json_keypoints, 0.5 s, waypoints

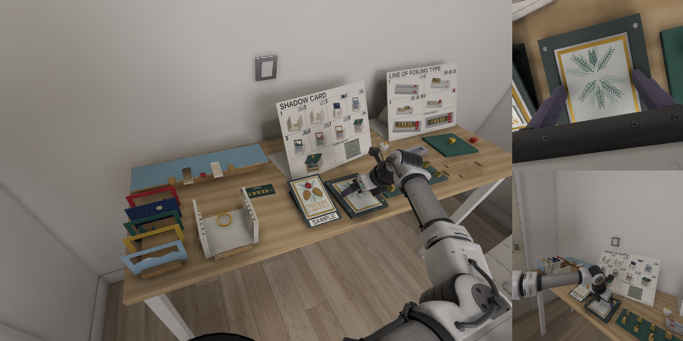R 628 -564 30, 44 -1 -90, -4 -100 -1, 95. Camera 247 -31 627, 69 -28 -67, -37 -93 0
{"arm": {"points": [576.0, -562.5, 138.2, 630.9, -507.0, 30.6, 626.0, -621.4, 30.0]}}

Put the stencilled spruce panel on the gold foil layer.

{"arm": {"points": [578.0, -562.7, 149.4, 630.7, -507.4, 40.6, 625.6, -621.6, 40.2]}}
